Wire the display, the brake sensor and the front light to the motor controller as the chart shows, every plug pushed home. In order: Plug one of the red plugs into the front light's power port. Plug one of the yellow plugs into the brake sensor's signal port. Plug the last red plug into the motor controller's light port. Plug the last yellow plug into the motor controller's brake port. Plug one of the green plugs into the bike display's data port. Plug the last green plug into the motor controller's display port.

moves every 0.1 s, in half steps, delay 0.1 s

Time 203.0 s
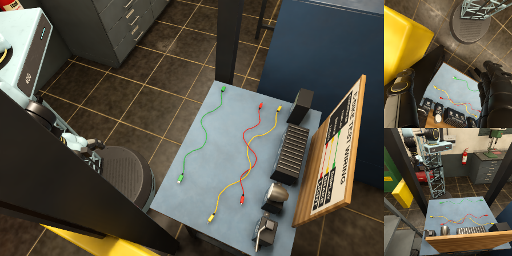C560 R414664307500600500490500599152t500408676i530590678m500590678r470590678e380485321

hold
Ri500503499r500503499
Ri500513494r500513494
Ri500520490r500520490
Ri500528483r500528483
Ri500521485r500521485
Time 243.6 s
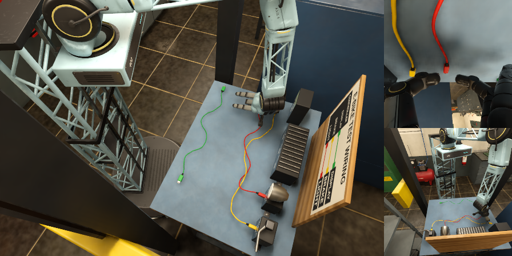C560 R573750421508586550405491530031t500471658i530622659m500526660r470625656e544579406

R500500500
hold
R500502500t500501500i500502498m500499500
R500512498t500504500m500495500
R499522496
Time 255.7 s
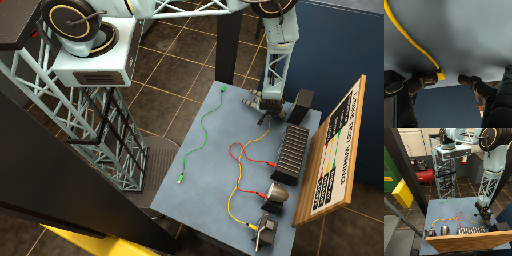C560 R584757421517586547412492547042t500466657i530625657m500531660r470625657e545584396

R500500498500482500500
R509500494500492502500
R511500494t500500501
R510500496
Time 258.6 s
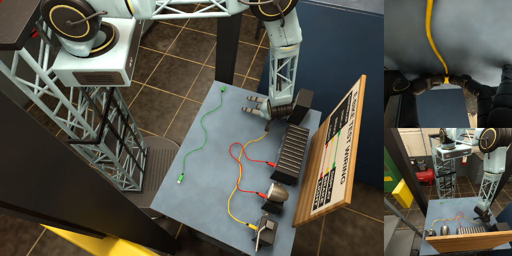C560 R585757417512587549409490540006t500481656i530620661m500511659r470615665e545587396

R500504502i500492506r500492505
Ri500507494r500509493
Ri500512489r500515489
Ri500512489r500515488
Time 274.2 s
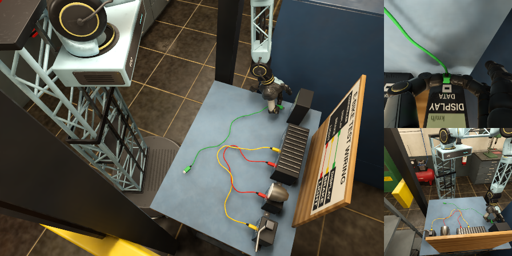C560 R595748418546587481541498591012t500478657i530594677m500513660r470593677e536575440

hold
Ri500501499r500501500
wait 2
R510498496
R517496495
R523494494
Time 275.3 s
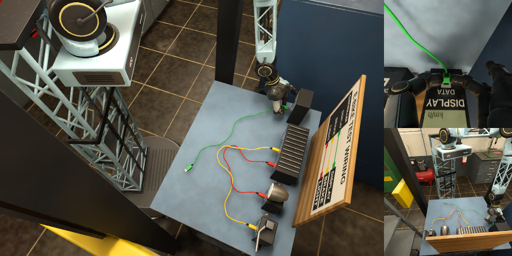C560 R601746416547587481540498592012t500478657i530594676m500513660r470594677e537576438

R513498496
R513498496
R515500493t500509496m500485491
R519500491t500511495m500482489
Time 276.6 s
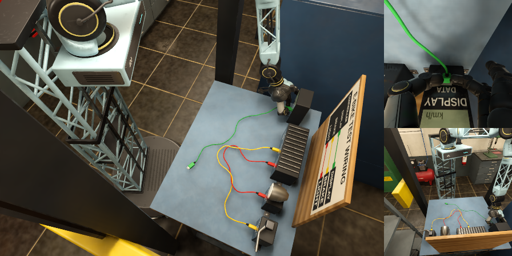C560 R605746415547586481540498592011t500479656i530594676m500514659r470594677e537577438

R496498501
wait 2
Rt500508496m500485492
Rt500500499m500499500
R500500498t500499500m500500501
R500498500m500500499
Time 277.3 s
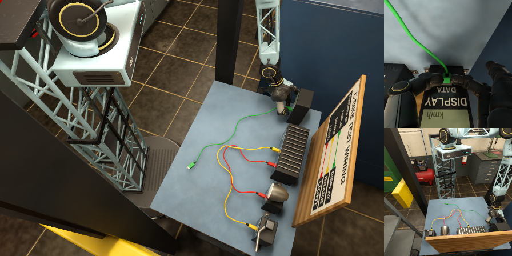C560 R604746415547586481540498592014t500478657i530594676m500515661r470594677e537577438

R498492500t500499499m500500499
R492486501t500499500m500500499
R478478502500504502500t500495500i500502499m500504499r500502499
R459474499500510502500t500492501i500515492m500511500r500516491
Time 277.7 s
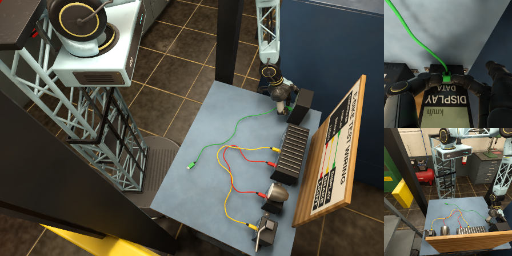C560 R603744415547586481540498591016t500477656i530594676m500516660r470594677e536573438

R439478488503520504500t500490501i500520489m500513500r500523487e491464508
R421484475503530506500t500493501i500517490r500522486
R412488462505536507500t500497501i500514490r500514489
R409492454505540507500t500500501i500511491r500506495
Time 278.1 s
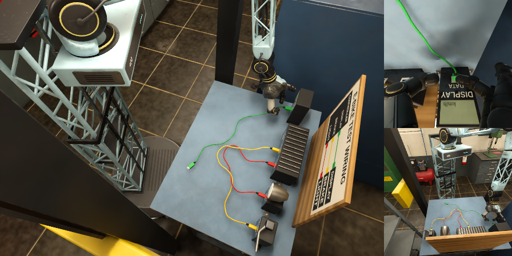C560 R589740411541588476555497583037t500468657i530614666m500528660r470618663e534566440

R412494446505546507500i500509493r500506494
R417498439505548507500
R420500434505548505500t500501500r500505496e504492485
R422502432505548505500e508494474
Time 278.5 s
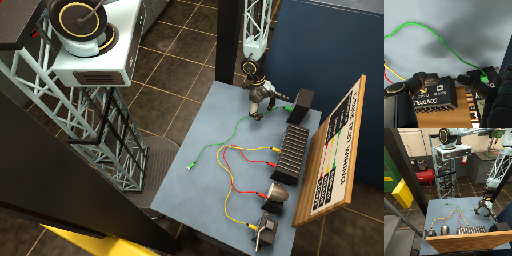C560 R570739399528591469580497560038t500468658i530624657m500529660r470619662e535562436

R420502434505548505500e509496470
R418502437503548504500r500505496e511496460
R415502443500546502500e512498453
R413502444500544502500r500502498e512498453
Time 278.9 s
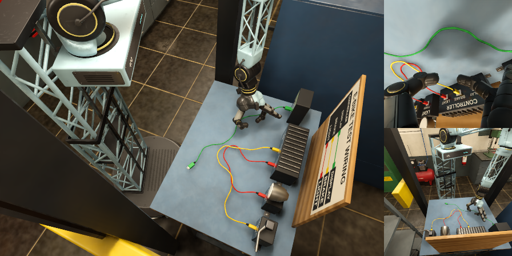C560 R552739386514592464596497529037t500469658i530624657m500529660r470624658e538561425

R414502446500544502500e511500456
R414500448500544500500e510502452
R414500448498542500500e510504450
R414500448496542503500e509508448
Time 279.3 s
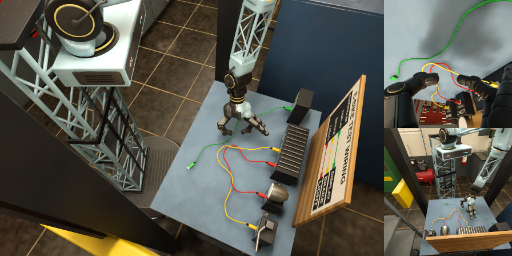C560 R531739373501592461600496493037t500469658i530624657m500529660r470625657e540561413

R414500448496544503500e509508444
R414500448494544503500
R414504446494544503500
R414510448494542503500
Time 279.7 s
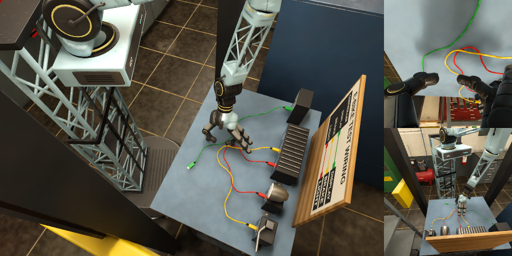C560 R514739363488591460593497465037t500469658i530624657m500529660r470625657e542563400

R414520448493542505500
R416530447493542505500e509548444
R423538452493540505500e506558442
R430542457495536505500
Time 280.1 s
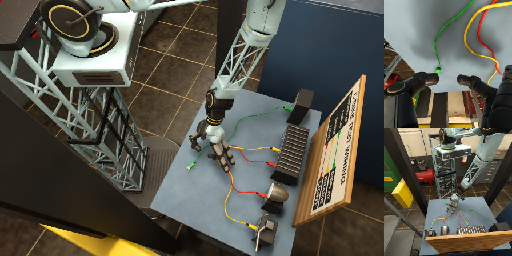C560 R496744352473588461578496437037t500469658i530624657m500529660r470625657e544573387

R448534470497526505500
R469520483498516502500
R487510492
hold
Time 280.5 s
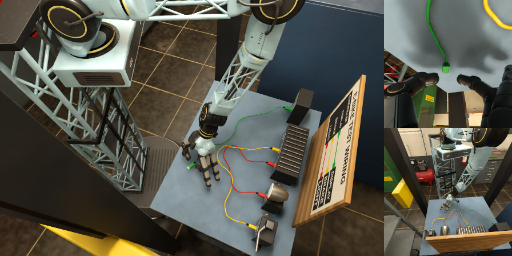C560 R486750346465587465566496425037t500469658i530624657m500529660r470625657e544580381

hold
hold
hold
hold
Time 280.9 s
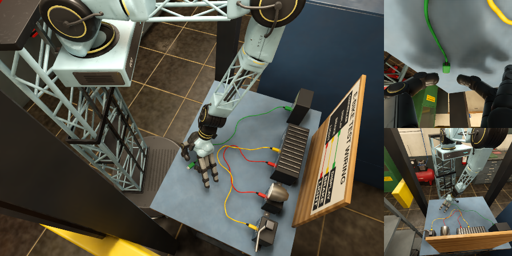C560 R486751346465587465566496425037t500469658i530624657m500529660r470625657e544580381

R500510502t500503500m500497500
R501522504t500505500m500495500
R501530506m500495500
R503532504t500504500m500495500
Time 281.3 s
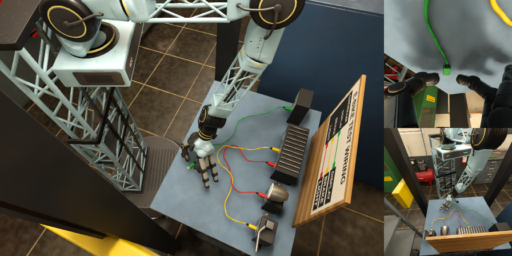C560 R486754347465587465566496425031t500472658i530624657m500526660r470625657e544584382

R501522504m500495500
R500512502t500503500i500499501m500495500
Rm500495500
R502508500t500502501m500495500
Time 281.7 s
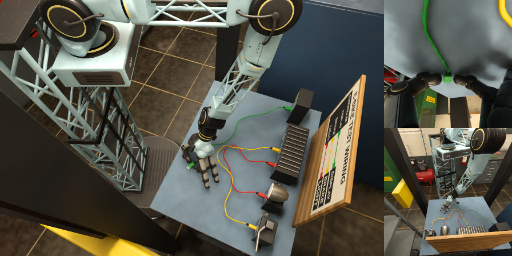C560 R486757347465587464566495425022t500475657i530628654m500520660r470625657e544587381

R502508500500500502500t500503501m500495500
Rt500503501m500495500
Rt500504501m500495500
Rt500502500i500496503m500495498r500499501
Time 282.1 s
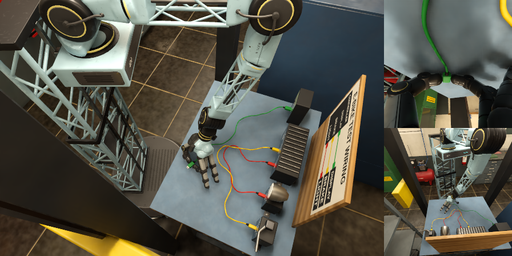C560 R486757347465587464566496425015t500477657i530628654m500515661r470625657e544587382

Rt500508496i500493506m500486491r500495505
Rt500514493m500477484r500493506
Rt500516492i500493506m500475483r500492506
Rt500517492i500493506m500474483r500491507
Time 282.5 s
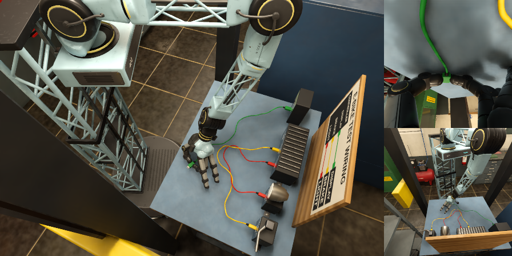C560 R486757347466587464565495425012t500478656i530627655m500513659r470616664e544587382

Ri500493506r500494504
Ri500493506r500497502
Rr500499500
R498500500
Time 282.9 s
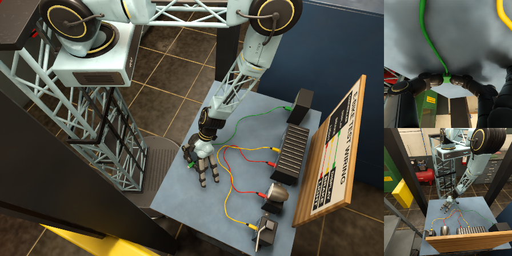C560 R486757347466587464565494424011t500479656i530626655m500513659r470606672e544587382

R500492500
R502478502503496504500i500493506
R509462507501490504500i500493506r500505497
R526450512498478502500t500515493i500492506m500475484
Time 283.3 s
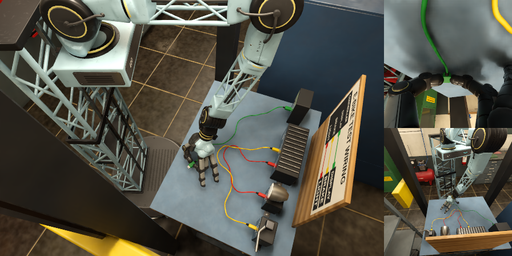C560 R487754347466587464567495426011t500479656i530620660m500514659r470602674e544582385

R546448521494466501500t500512495i500492506m500479488r500504497
R561452526492456501500t500509496i500492505m500484491r500501499
R572460528492450499500t500508496i500492505e495462588
R576472530494448499500t500510495i500492505m500482489r500504498
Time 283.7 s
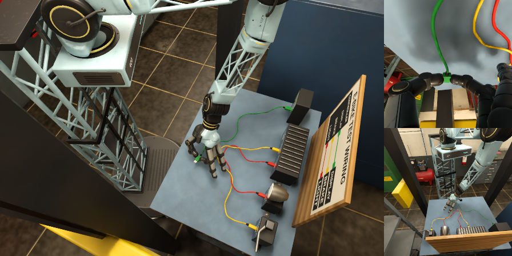C560 R501742352479585451587493451012t500479657i530610668m500514660r470602674e544572402

R576482530494448499500t500512494i500492505m500479487
R576492530493448497500t500514493i500492504m500477485
R576498532495448497500t500515492i500492504m500474483r500503498
R576502530497448496500t500516491i500494503m500473482r500501499
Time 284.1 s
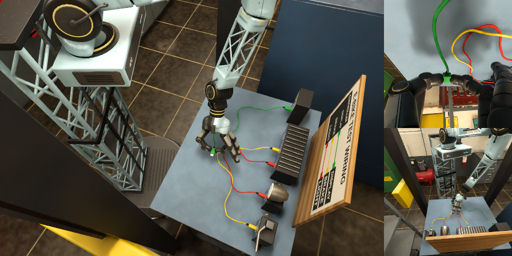C560 R516740358498583444598491483011t500479657i530601672m500514660r470607671e542571416

R576502528498448498500i500496503
R574500528498450498500i500496502r500498501e497498519
R574500530500450498500r500496502e498498511
R576500530502450500500e498496502
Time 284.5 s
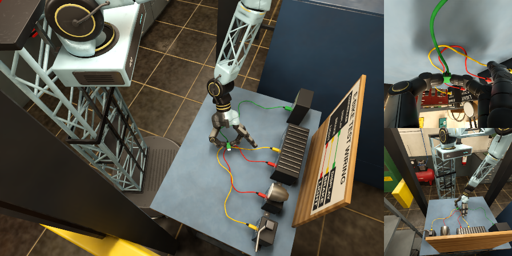C560 R532740364519582446597491521011t500479656i530596676m500514660r470606671e541571422

R578498529502450502500r500496502
R580498529502448502500r500496502
R582500531503448504500
R584506530501448504500r500496502
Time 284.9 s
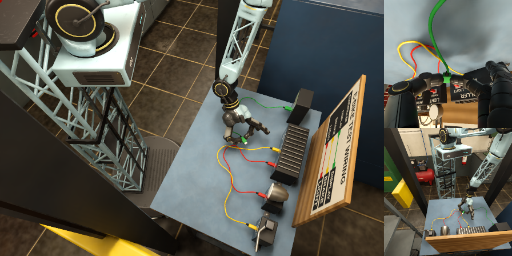C560 R552740372537584460580493560011t500479656i530594676m500514660r470600674e540569422

R582512531501448506500
R582522531501448508500
R580528527501452508500r500498501e510518464
R566530519501462506500e510520464
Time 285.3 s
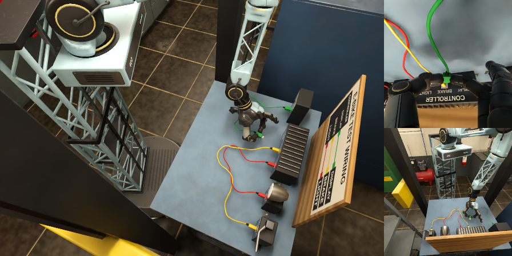C560 R568743378544586473556497583011t500479656i530594676m500514660r470598675e541571419

R550524510501472504500e509520468
R529514503e505512481
R514504498502496500500e503504483
R504502497t500515492m500475484r500498500e502502488
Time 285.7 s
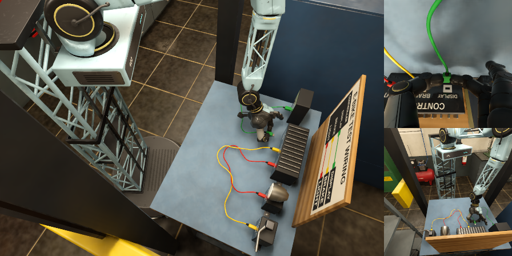C560 R577748381545587481541499591011t500479656i530594676m500514660r470597676e542574416

Rt500512494i500497502m500480488r500497501e501500494
Rt500508497i500495503m500485492r500495502
Rt500507497i500497501m500487493
Ri500500499r500498501
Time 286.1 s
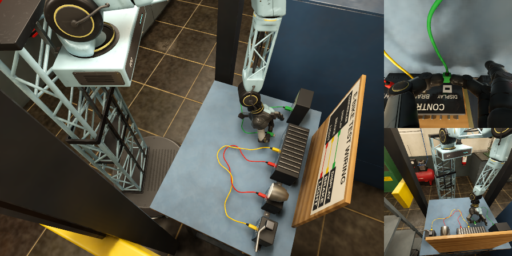C560 R578748380546587481541498591012t500479657i530591678m500514660r470592677e542574415

Ri500503499r500501499
R502500500
R510498498500498500500
R517496495
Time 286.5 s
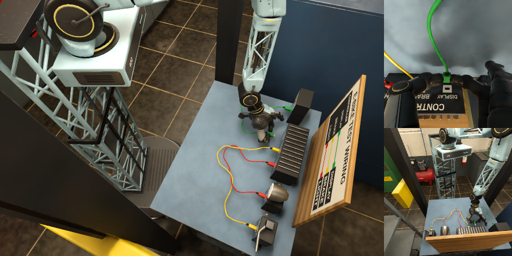C560 R579747380546587482540498591012t500479657i530594677m500514660r470593677e542574415

R527494491502498498500
R529492491502496498500
R525494490
R521496490
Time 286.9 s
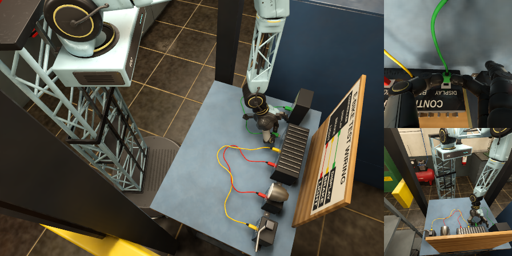C560 R585746378547587483539497592012t500479657i530594677m500514660r470593676e543573411

R515500493
R513500494
R513500494
R517498493t500508496i500501499m500486492r500501500
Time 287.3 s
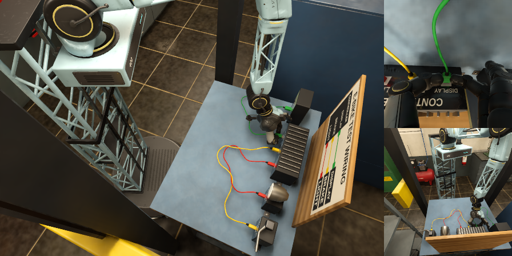C560 R587746377547587483539497592012t500479657i530594677m500514660r470593676e543573410

R521500490t500510495m500483490
R523500490t500511495m500480489
R519500493t500513494m500478487
R517498491t500514493m500476485
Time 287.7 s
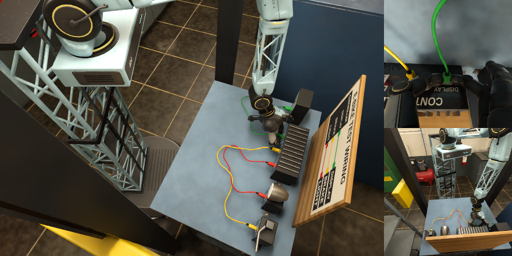C560 R588746377546587483539497592011t500479656i530595676m500514659r470594676e543573410

Rt500516492m500473482
hold
hold
R509500494
R504500497
